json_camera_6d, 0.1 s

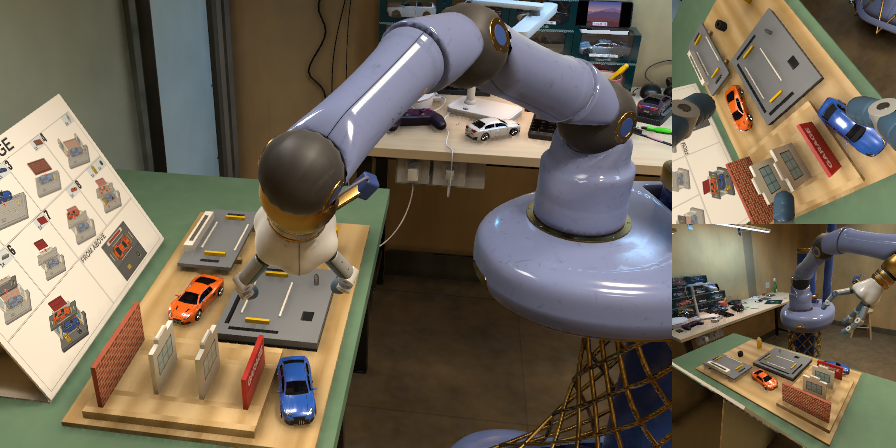R -50 46 891, -8 36 93, 9 93 -35, 102, tips 0 -62 147, 50 29 147, -50 29 147. Base. Camera 684, 0 -87 -49
{"arm": {"position": [-0.050, 0.046, 0.891], "rotation": [0.993, -0.054, 0.107, 0.088, 0.932, -0.353], "gripper": 0.102, "thumb": [0.000, -0.062, 0.147], "index": [0.050, 0.029, 0.147], "middle": [-0.050, 0.029, 0.147]}, "base": [0.000, 0.000, 0.000]}

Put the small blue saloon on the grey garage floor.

{"arm": {"position": [-0.049, 0.066, 0.901], "rotation": [0.993, -0.054, 0.106, 0.089, 0.931, -0.355], "gripper": 0.085, "thumb": [0.000, -0.054, 0.147], "index": [0.041, 0.023, 0.147], "middle": [-0.040, 0.023, 0.147]}, "base": [0.000, 0.000, 0.000]}
